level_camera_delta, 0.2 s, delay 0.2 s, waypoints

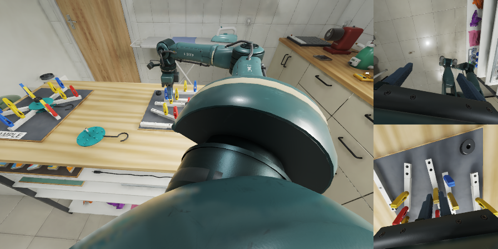R -80 383 593, -1 100 1, 8 -1 100, 16. L -374 292 -257, 0 100 0, 43 0 90, 110. Base. Head -65 45. Camera 458, 0 70 71, 100 0 0

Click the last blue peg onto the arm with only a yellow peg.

R500494500500500500508 L500501500500500500500 B500500500 E501500
